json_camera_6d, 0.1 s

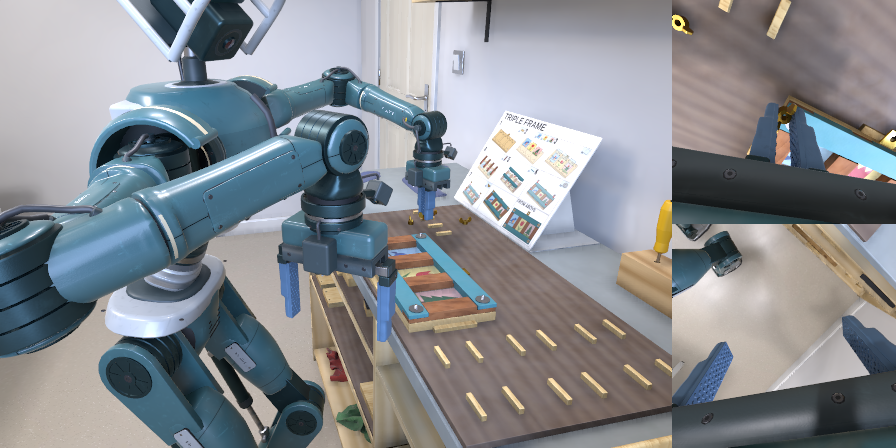R 1 109 599, 3 93 37, 89 15 -43, 110. L 214 -26 1207, 3 93 37, 46 31 -83, 13. Base. Camera 515, -2 -93 -36
{"right": {"position": [0.001, 0.109, 0.599], "rotation": [0.452, -0.340, 0.825, 0.892, 0.146, -0.429], "gripper": 0.110}, "left": {"position": [0.214, -0.026, 1.207], "rotation": [0.888, -0.190, 0.419, 0.460, 0.314, -0.831], "gripper": 0.013}, "base": [0.000, 0.000, 0.000]}

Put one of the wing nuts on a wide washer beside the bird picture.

{"right": {"position": [0.001, 0.110, 0.599], "rotation": [0.452, -0.340, 0.825, 0.892, 0.146, -0.428], "gripper": 0.110}, "left": {"position": [0.202, -0.016, 1.185], "rotation": [0.888, -0.187, 0.420, 0.460, 0.313, -0.831], "gripper": 0.008}, "base": [0.000, 0.000, 0.000]}
